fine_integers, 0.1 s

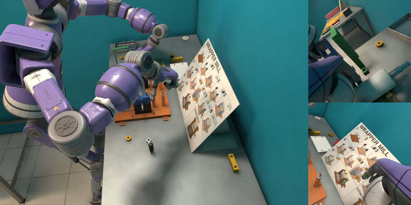R 465 -179 233, -1 0 -100, 86 51 0, 72, tips 15 -12 123, 16 106 124, 6 44 74, -10 40 66. L 392 286 33, 1 1 -100, 100 2 1, 34, tips 15 -22 124, 21 -71 125, 4 -71 125, -13 -71 122. Base. Camera 408 -871 878, 1 70 -71, 99 -9 -7
46517,-17945,23316,-15451,-27277,-1,7212,1482,-1242,12285,1551,10585,12367,597,4355,7427,-1023,3989,6619,39201,28598,3258,21955,22461,157,3428,1547,-2179,12409,2087,-7090,12514,396,-7124,12523,-1292,-7092,12201,0,0,0

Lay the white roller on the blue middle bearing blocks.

46515,-17952,23318,-15452,-27277,-2,7210,1492,-1173,12262,1552,10595,12335,595,4354,7417,-981,3962,6680,39209,28591,3278,21940,22476,156,1856,1846,-5557,11221,2071,-5085,11906,399,-5994,12143,-1226,-6532,12077,3,11,1
